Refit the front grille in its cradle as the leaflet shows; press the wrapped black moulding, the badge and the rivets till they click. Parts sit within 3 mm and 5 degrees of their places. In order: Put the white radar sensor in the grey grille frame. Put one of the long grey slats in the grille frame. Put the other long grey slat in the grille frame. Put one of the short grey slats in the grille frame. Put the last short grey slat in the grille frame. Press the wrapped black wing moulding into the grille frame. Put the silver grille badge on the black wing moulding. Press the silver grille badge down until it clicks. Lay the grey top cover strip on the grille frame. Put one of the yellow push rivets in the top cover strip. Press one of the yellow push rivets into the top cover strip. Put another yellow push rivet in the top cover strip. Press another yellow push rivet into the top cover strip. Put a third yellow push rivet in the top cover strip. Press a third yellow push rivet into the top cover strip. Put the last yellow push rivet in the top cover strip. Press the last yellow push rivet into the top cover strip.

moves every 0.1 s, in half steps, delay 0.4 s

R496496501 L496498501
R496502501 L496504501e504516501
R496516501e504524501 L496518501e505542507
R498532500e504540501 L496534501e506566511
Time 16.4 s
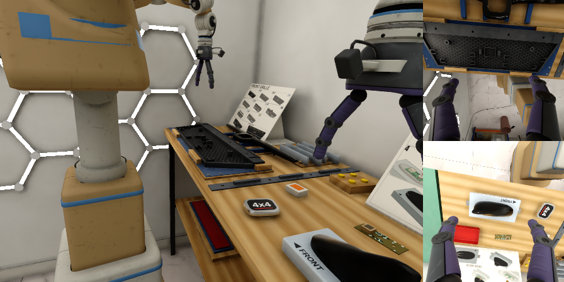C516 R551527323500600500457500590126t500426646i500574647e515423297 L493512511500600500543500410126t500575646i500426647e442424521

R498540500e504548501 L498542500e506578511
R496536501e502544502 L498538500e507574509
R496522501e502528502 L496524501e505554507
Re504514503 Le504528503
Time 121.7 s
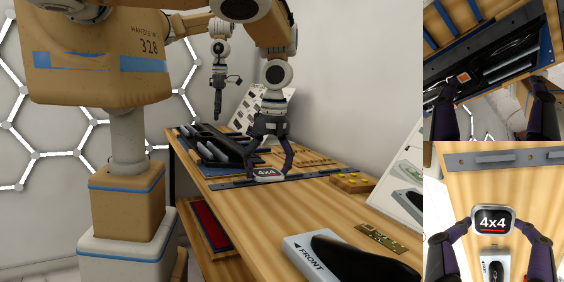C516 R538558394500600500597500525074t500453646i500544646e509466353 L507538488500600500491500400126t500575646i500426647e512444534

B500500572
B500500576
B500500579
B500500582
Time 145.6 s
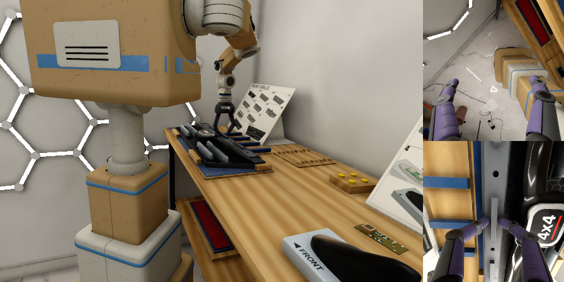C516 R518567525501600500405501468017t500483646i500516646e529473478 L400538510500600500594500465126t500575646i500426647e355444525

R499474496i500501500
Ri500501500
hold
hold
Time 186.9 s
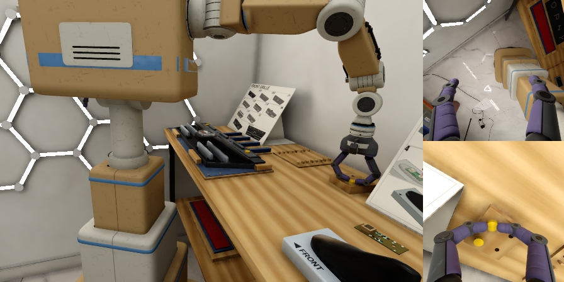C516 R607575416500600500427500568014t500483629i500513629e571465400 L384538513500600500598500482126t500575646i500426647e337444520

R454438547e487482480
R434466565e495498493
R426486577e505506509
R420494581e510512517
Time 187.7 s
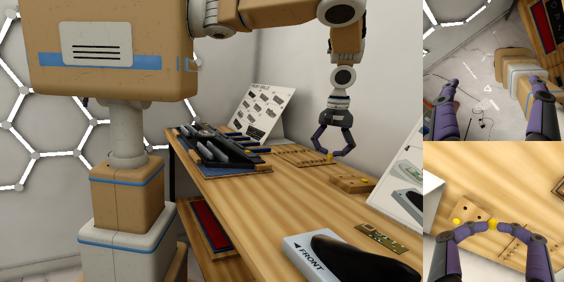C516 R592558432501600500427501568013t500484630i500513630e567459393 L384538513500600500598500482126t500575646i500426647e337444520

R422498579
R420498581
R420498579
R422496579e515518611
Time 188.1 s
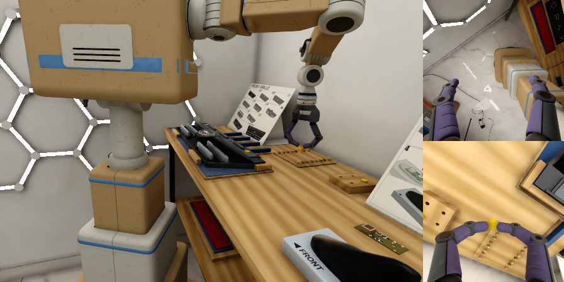C516 R574558451500600500427501568013t500484630i500513630e573462405 L384538513500600500598500482126t500575646i500426647e337445520

R420496579e504514623
R420498581
R422498579
R420498579e472500625
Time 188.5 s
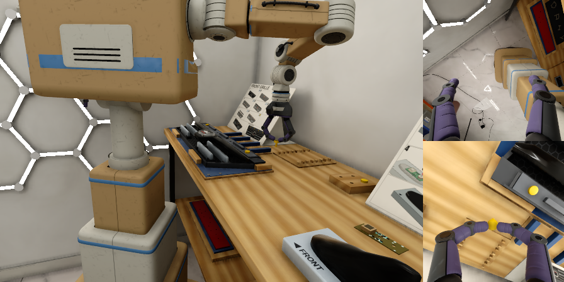C516 R558558469500600500427501568013t500484630i500513630e578467426 L384538513500600500598500482126t500575646i500426647e337444520

R420496579e460490624
R424496579e451478618
R424498577e444482606
R431502570e441496589
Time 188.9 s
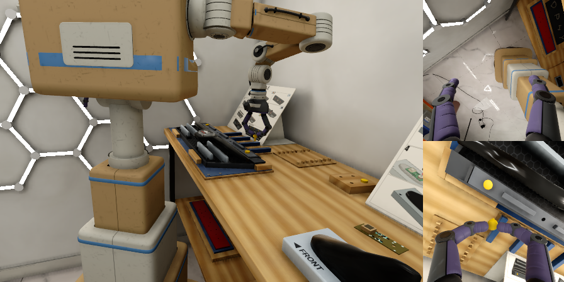C516 R543559484500600500427500568013t500484630i500513630e577469446 L384538513500600500598500482126t500575646i500426647e337444520

R450518547e457510558
R476532519
R494526503
R500510498i500491495
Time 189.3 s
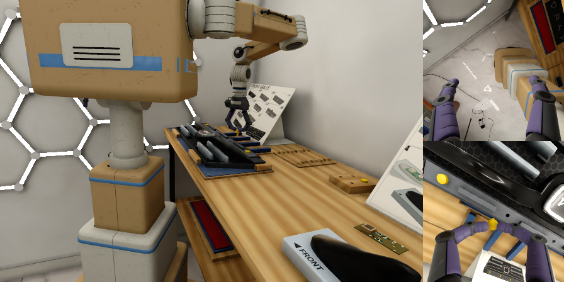C516 R526559503500600499427501568013t500484630i500513630e564466475 L384538513500600500598500482126t500575646i500426647e337444520

hold
hold
hold
hold
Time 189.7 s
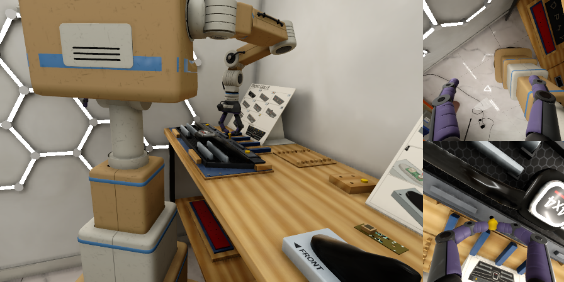C516 R523564506500600499427500568013t500484630i500513630e561468479 L384538513500600500598500482126t500575646i500426647e337444520

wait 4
R502498498
hold
hold
hold
R500492498
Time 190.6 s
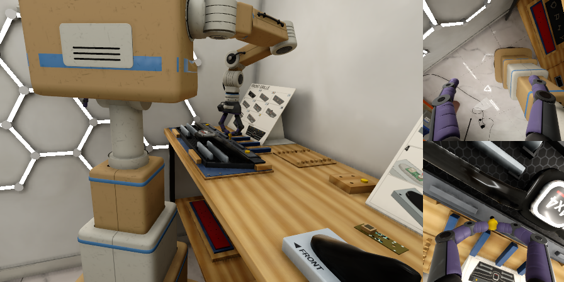C516 R523564506500600500427500568013t500484630i500513630e561469479 L384538513500600500598500482126t500575646i500426647e337444520

R502490498
R502498498
R500508498
R500514498
R500512498
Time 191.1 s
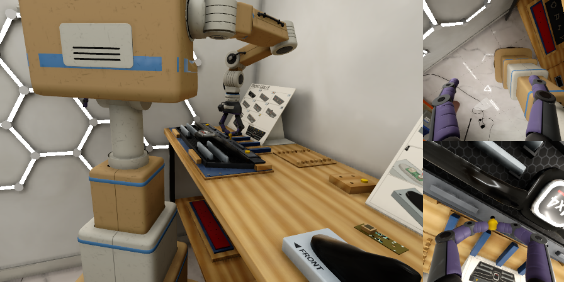C516 R523564506500600500427500568013t500484630i500513630e561469478 L384538513500600500598500482126t500575646i500426647e337444520

R497512496
R497512496
R500512498
R500510498
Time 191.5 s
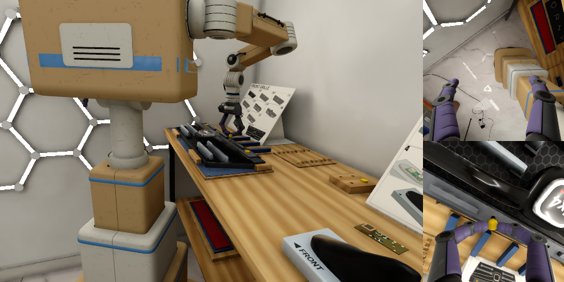C516 R524566506500600500427500568013t500484630i500513630e561470478 L384538513500600500598500482126t500575646i500426647e337444520

R500508498
R500508498
hold
Rt500505498
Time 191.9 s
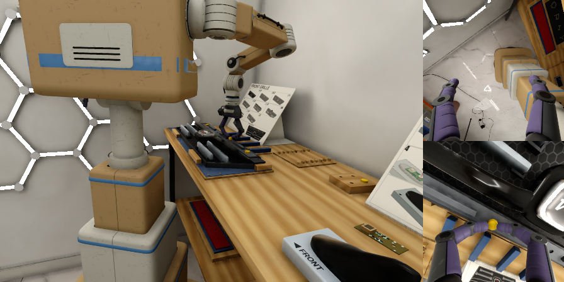C516 R524569506500600500427500568013t500484630i500513630e560472479 L384538513500600500598500482126t500575646i500426647e337444520

hold
hold
Rt500502499i500495497
Rt500500499i500499500
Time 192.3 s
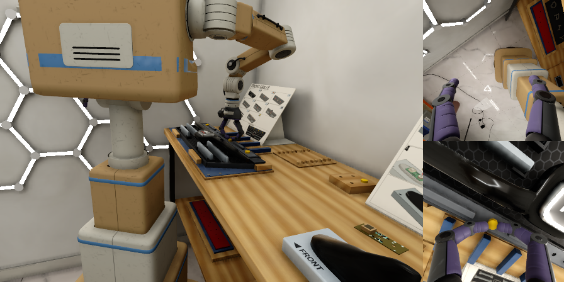C516 R524570506500600500427500568013t500484630i500513630e560472479 L384538513500600500598500482126t500575646i500426647e337444520

Rt500498500i500502500
Rt500496500i500505500
Rt500493501i500508501
Rt500496501i500508501
Ri500505501
Ri500502500
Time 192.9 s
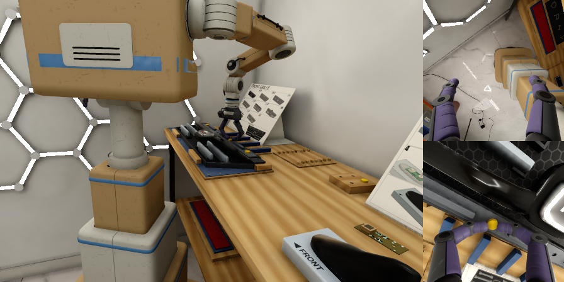C516 R524570506500600500427500568016t500482629i500514630e560473479 L384538513500600500598500482126t500575646i500426647e337444520

hold
hold
hold
hold
R505486491
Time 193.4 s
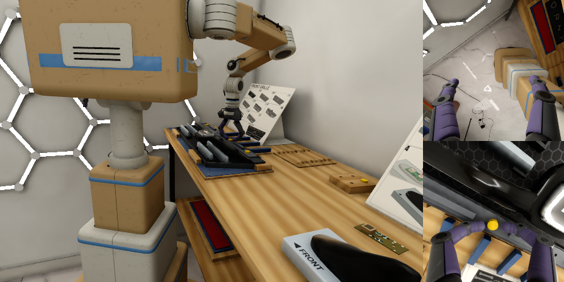C516 R524570506500600500427500568027t500478630i500521630e560473479 L384538513500600500598500482126t500575646i500426647e337444520

R512478486
R518486481
R517502479
R512514486
R503518494
R501520496
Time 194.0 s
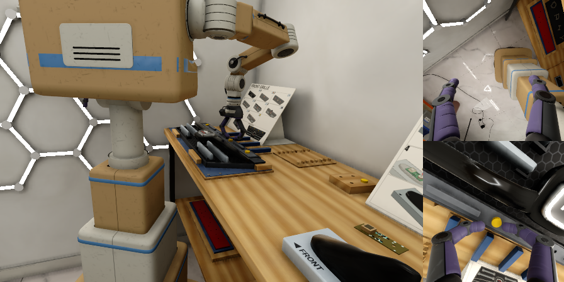C516 R526568504500600500427500568027t500478630i500521630e563471476 L384538513500600500598500482126t500575646i500426647e337444520

R501524496i500502504
Ri500504506
R505516493i500505509
Ri500507510
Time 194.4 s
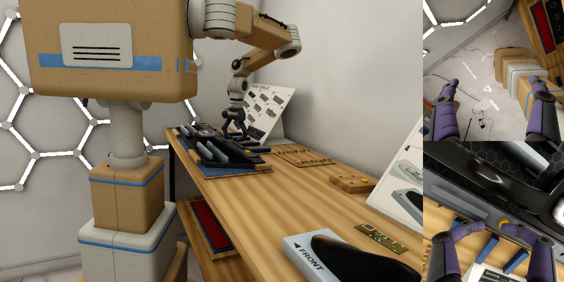C516 R527570502500600500427499568025t500478630i500519627e564472474 L384538513500600500598500482126t500575646i500426647e337444520

Ri500508512
Ri500509512
Ri500510513
Ri500512513
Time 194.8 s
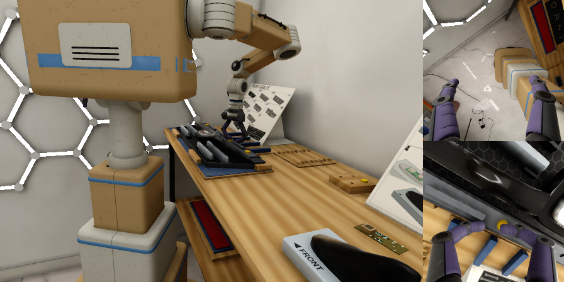C516 R527571503499600501427498568023t500478630i500518624e564473474 L383538513500600500598500482126t500575646i500426647e337444520

Ri500513514
R507516491i500515514
R505498493
R509476491i500516513
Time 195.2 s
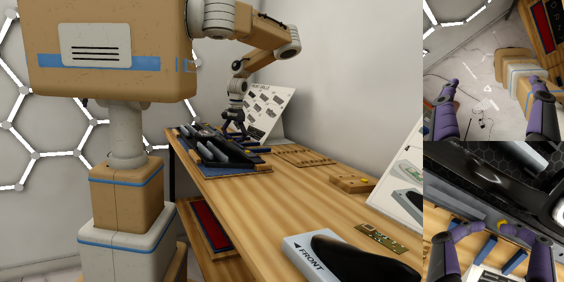C516 R527571503499600502427498568023t500478630i500517626e564473474 L383538513500600500598500482126t500575646i500426647e337444520

R521458479e514472484
R537450461i500512504e529464460
R557466442i500495495
R573484428i500490492
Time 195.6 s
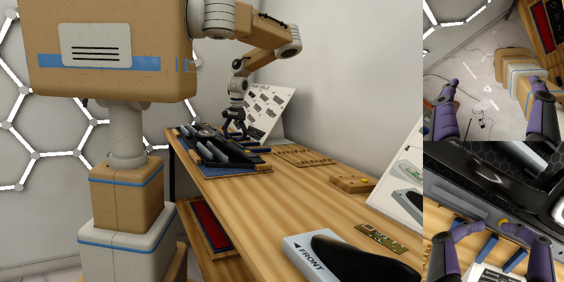C516 R527569502499600501427499568025t500478630i500520632e564472473 L384538513500600500598500482126t500575646i500426647e337444520

R581496425i500491493
R581498425i500495496
R579498425i500498498
R579498425
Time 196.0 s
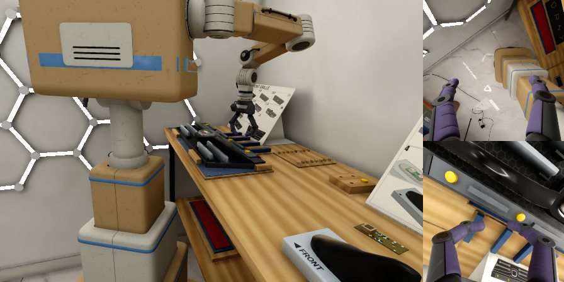C516 R537562493500600500427500568035t500478630i500529637e570467464 L384538513500600500598500482126t500575646i500426647e337444520

R577498425
R577496425
R579496425
R577498427
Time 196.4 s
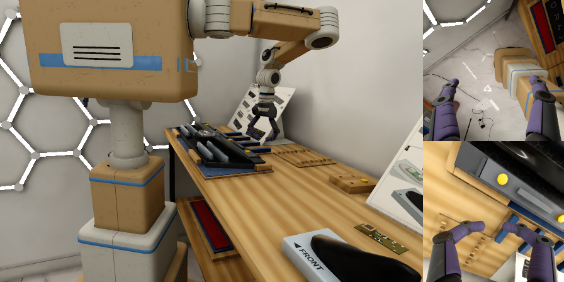C516 R556562475499600500427499568028t500478630i500522631e578466434 L384538513500600500598500482126t500575646i500426647e337444520

R577498427e480504430
R577496427e479506436
R579496425
R577498425
